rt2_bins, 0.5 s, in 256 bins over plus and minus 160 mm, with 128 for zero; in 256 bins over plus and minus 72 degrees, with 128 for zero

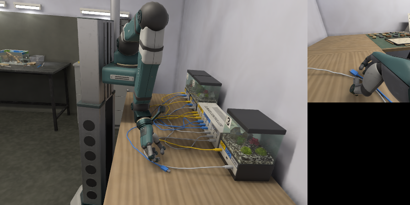R 281 -365 28, 66 -19 -73, -27 -96 0, 17, tips 17 25 106, 17 69 108, 6 44 74. Base. Camera 284 -1005 491, -7 93 -35, 99 11 8

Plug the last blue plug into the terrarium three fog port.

0 139 109 121 128 128 128 210 128 128 128 128 128 128 128 128 128 128 128 128
